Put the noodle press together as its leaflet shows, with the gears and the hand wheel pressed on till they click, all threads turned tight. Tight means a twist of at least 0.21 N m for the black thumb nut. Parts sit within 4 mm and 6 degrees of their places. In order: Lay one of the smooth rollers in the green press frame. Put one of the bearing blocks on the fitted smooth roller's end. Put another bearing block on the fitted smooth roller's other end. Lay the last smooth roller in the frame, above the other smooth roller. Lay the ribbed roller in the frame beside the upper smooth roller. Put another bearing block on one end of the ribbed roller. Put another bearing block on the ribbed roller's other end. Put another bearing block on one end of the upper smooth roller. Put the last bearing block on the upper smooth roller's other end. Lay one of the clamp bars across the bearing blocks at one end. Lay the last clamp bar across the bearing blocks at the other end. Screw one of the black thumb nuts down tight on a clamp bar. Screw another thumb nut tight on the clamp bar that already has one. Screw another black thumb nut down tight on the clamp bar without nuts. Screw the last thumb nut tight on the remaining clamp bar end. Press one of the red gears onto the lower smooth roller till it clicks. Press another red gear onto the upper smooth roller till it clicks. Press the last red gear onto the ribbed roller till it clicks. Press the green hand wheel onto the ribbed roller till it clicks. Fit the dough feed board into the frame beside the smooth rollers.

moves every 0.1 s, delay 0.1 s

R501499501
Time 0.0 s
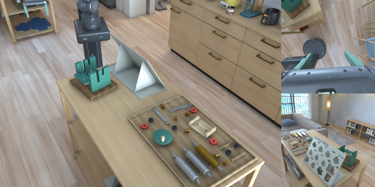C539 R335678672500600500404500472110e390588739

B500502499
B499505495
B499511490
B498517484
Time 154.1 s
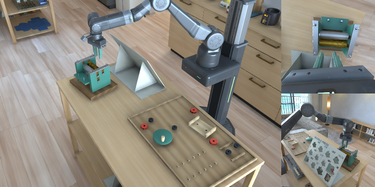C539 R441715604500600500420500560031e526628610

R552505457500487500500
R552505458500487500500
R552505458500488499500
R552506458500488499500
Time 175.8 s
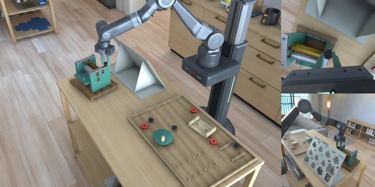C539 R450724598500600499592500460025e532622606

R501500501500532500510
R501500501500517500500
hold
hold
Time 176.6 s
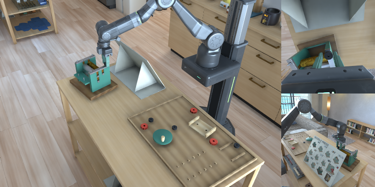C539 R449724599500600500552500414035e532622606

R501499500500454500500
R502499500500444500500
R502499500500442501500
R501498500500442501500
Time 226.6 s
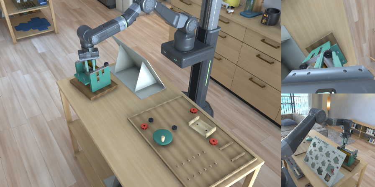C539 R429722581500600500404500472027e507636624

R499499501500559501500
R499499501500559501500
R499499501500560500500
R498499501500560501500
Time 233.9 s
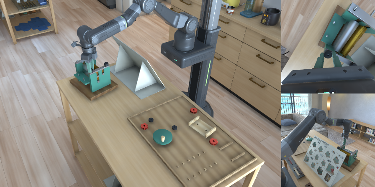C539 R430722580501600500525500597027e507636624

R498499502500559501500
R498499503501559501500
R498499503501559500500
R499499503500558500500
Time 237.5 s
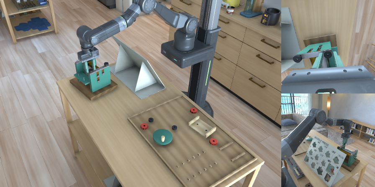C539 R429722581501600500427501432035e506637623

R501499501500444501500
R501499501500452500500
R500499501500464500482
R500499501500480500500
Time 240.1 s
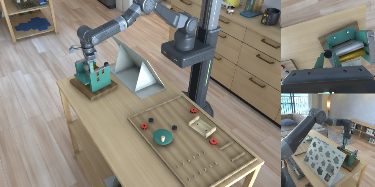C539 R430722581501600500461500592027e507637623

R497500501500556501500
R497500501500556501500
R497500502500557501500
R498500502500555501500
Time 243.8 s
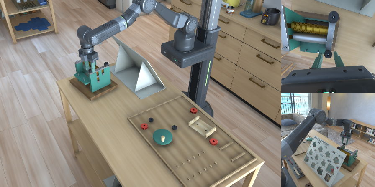C539 R429722580500600500581500441036e507636623

R501499501500498500500
R501499502500480500500
R501500502500457500500
R501500502500445501500
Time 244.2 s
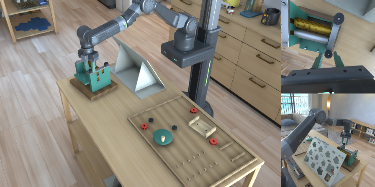C539 R429722580500600500592500460034e507636623

R501499501500442501500
R501499501500442500500
R500499501500443500500
R500499501500450500500
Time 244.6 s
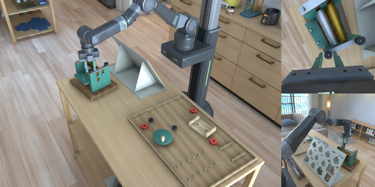C539 R429723581500600500590500544034e507636624

R501499500500461500482
R501499500500477500500
R501499501500491500500
hold
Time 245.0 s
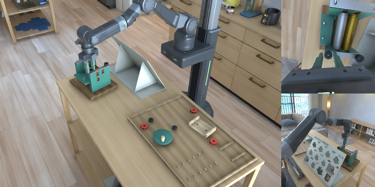C539 R429722581500600500558500581027e507636624

R500499501500501500500
R501499501500510500500
R501499501500520500500
R500499500500522500500
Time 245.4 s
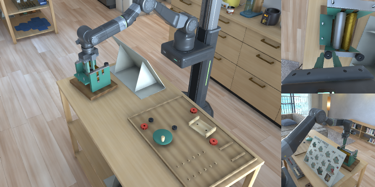C539 R429722581500600500566500575026e507636624

R500499500500518500500
R500499500500511500500
hold
hold
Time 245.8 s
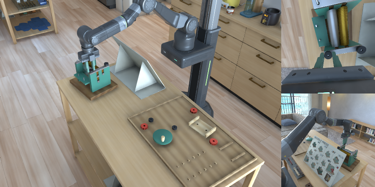C539 R429722581500600500581500559026e507636624

R500499500500511500500
R500499500500521500500
R500499500500522500500
R500499500500517500500
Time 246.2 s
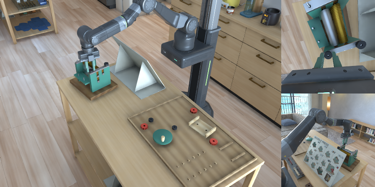C539 R429723581500600500591500542026e507636624

R500499500500510500500
hold
hold
R500499500500511500500
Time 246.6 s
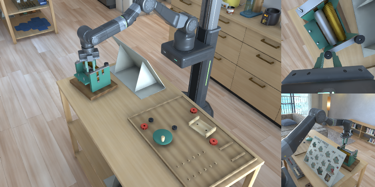C539 R429723581500600500595500530026e507636624

R500499500500521500500
R500499500500521500500
R499499500500517500500
R499499500500510500500
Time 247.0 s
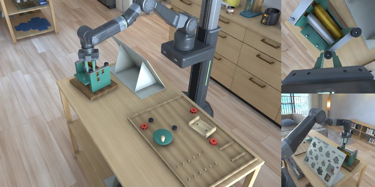C539 R429723581500600500600500505026e507636624

hold
hold
R499499500499511500500
R499499500499521500500
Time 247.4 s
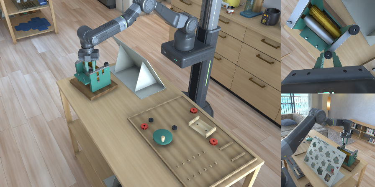C539 R429723581500600500600500497026e507636623

R499499500500522501500
R499499500500517501500
R499499500499510501500
hold
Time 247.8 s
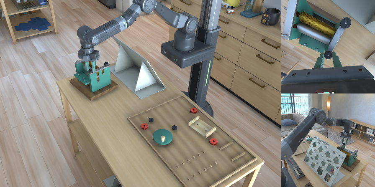C539 R429723581500600500595500469026e507636623

hold
R499499500500511501500
R499499500500521500500
R498499500500521501500
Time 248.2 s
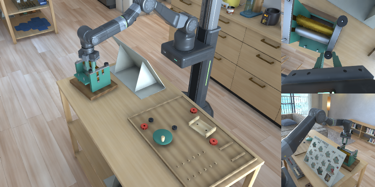C539 R429723581500600500590500457026e507636624

R498499500499517501500
R498499500499510501500
hold
hold
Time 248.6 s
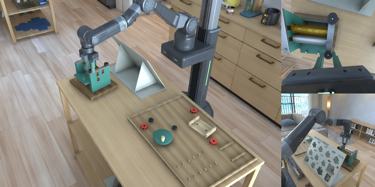C539 R430723581500600500580500439026e507636623

R500499501500500500500
hold
hold
hold
R501499501
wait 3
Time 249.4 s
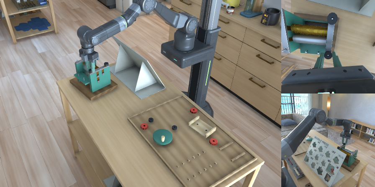C539 R430723581501600500579500439026e507636624

R501499501500500500510
R501499501500500500508
hold
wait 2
R499500500499485501500
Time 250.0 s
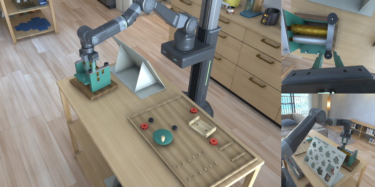C539 R430723581501600500579500439034e507636624

R497502499499461501500
R497502499499446501500
R499501500500442500500
R501500501500442500500
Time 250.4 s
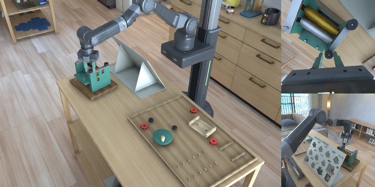C539 R428723580500600499600500495034e506637623

R501500500500442500500
R501499500500441500500
R501499501500441500500
R501499501500442500500
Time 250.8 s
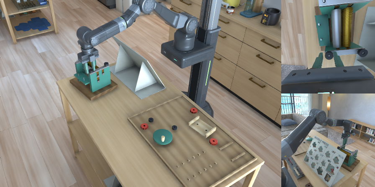C539 R429724580500600499567500574034e506637623

R501499501500442500500
R501499501500442500500
R501499501500442500500
R500499501500441500500
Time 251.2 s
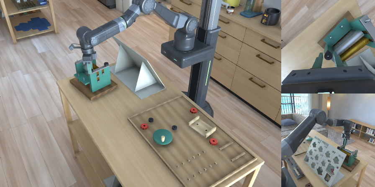C539 R429723580501600500486500599034e506637623

R500499501500441500500
R501500501500442500500
R501500501500442500500
R501499500500442500500
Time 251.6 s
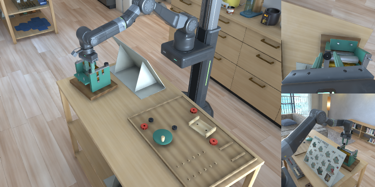C539 R429724580501600500414501552034e506638623

R501499500500442500500
R501499501500441501500
R501499501500441501500
R501498501500442500500
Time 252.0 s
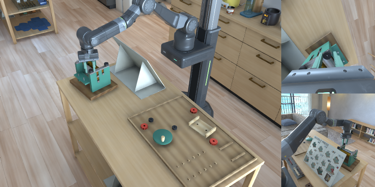C539 R429724580500600501406500466034e506638623

R500499501500442500500
R500500501500448500500
R501499501500459500482
R501499501500474500500
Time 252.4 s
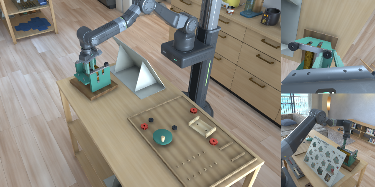C539 R428724580500600501452500412034e506637623

R501499501500489500500
hold
hold
hold
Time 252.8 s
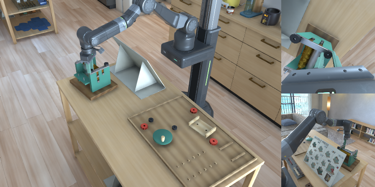C539 R429724581500600501475501403026e506637623

hold
R500499500500515501500
R500499500500539501500
R500499499500554500500
R500499499499559500500
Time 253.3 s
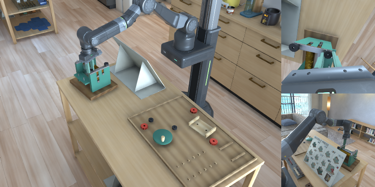C539 R429724581500600501441501419026e506637623

R500499499499559501500
R499499498500559501500
R499499498500559501500
R498499498499559501500
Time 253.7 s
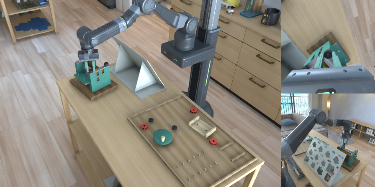C539 R429724581501600502400501494026e506638623

R498499499499560501500
R497499498499560501500
R497499498499544502500
R497499499499521502500
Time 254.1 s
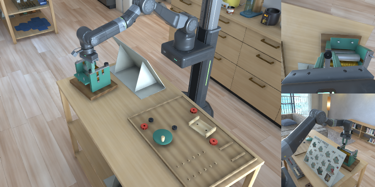C539 R430724581502600501429501570025e506638623

hold
hold
R497499499500510501500
R497499499500517501500
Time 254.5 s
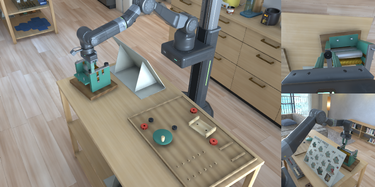C539 R430724581502600501437501577025e506638623

R497499499499518502500
R497499500499516502500
R497499500499510501500
hold
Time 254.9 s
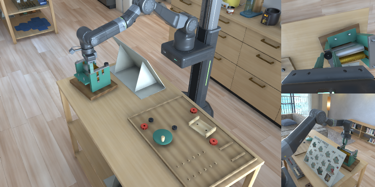C539 R429724580502600500455500589027e506638623

hold
R501499501500500500500
hold
hold
R500499501
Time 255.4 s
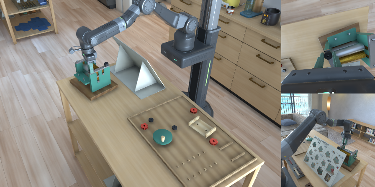C539 R429724580502600500455500590026e506638623

R500499501500500500510
hold
hold
hold
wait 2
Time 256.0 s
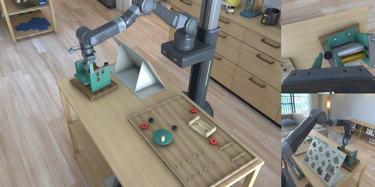C539 R429724580502600500455501590036e506638623

R502488500500501501500
R505477498499499502506
R522475493499489501500
R541482487500479500500
R552495480500475501500
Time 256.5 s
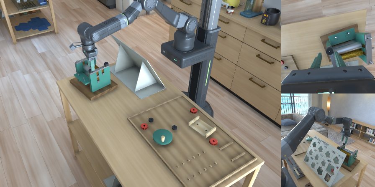C539 R433717579501600500450501587042e510632624

R555507475500475501500
R554514471500477500500
R552515467500480500500
R550517465500483500500
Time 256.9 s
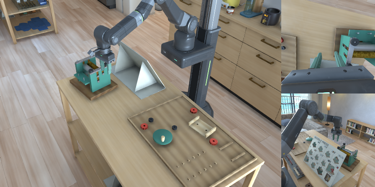C539 R456718568500600500422500563042e524623620

R549517464499484500500
R547518463499485500500
R547518463500485500500
R547519462500485500500
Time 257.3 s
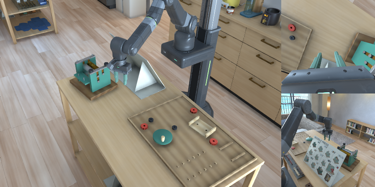C539 R477726552499600499409500541042e534623612

R546519462499486500500
R545518462499487499500
R544519463499487499500
R542520465499488500500
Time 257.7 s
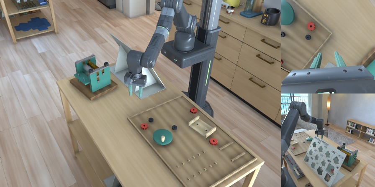C539 R497735535500600499402500521042e543629602

R538521468499489500500
R529519476500492500500
R520517484500495500500
R511513492499497500500
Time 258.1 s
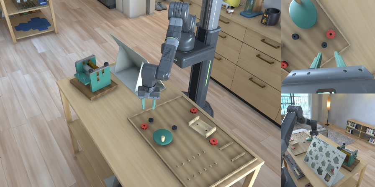C539 R513744521500600499400500505042e551638592

R504510498
R501505501
R500501501
hold
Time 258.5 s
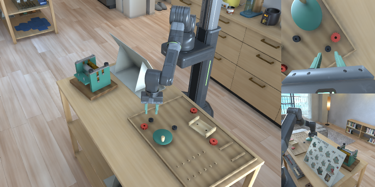C539 R516749519500600499400500502042e553642590

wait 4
R500498502
hold
hold
R500499501
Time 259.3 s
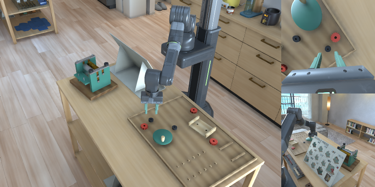C539 R516749519500600499400500502042e553642590

hold
R500501501
R500510501501499500500
R501519500
R501525500
R501524500500500499500
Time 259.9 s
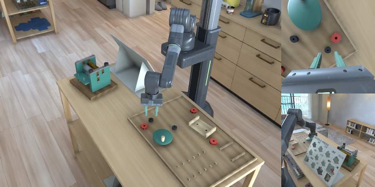C539 R516753519500600500400500501042e552645589

R500518501
R500511501
R500505502
hold
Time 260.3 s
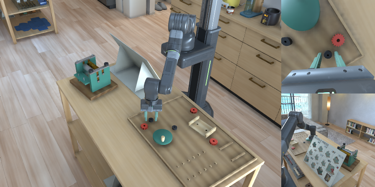C539 R516762518501600500400501501042e551650586

R500499501
R500499501500500500470
hold
hold
hold
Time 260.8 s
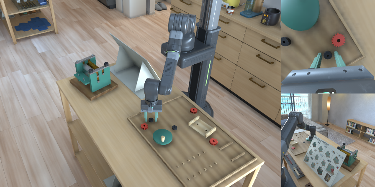C539 R516763518501600500400501501042e551651586

hold
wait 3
R497489506500498501500
R491479513500496501500
R482470524500492500500
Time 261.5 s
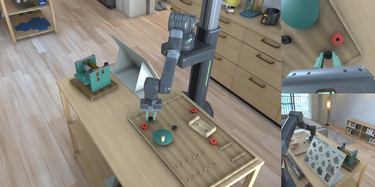C539 R515760520500600500400500499027e551649587

R474467535500489500500
R469464541500487500500
R467464544500486500500
R466465545501485500500
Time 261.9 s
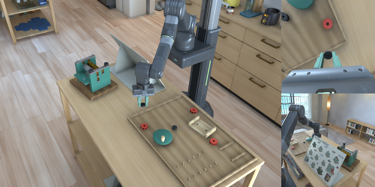C539 R503745535500600499402500482027e546635597

R465466545501485500500
R464468546500485500500
R464469547500484500500
R463471548501483501500
